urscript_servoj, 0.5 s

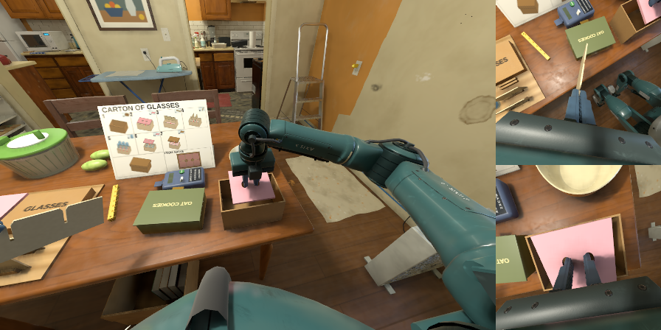R joints 76 28 -74 104 -109 99 70, 463 -80 896, 17 0 -99, 3 -100 1, 20. L joints 83 105 -57 131 -66 85 -10, 305 355 1031, 31 -26 -92, -65 -76 0, 2. Torso joints 328. Base. Head -9 40. Camera 113 -14 1266, 76 -13 -64, -16 -99 0
servoj([1.3321, 0.4871, -1.2896, 1.8213, -1.9043, 1.7308, 1.2222]) # right
rq_move(209) # right
servoj([1.4441, 1.8401, -0.9901, 2.2918, -1.1570, 1.4784, -0.1814]) # left
rq_move(251) # left
set_torso([0.328])
set_base([0.000, 0.000, 0.0000])
set_head([-0.1636, 0.6969])

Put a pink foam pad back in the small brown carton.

servoj([1.2912, 0.4455, -1.3034, 1.6997, -1.8411, 1.7304, 1.1615]) # right
rq_move(215) # right
rq_move(254) # left
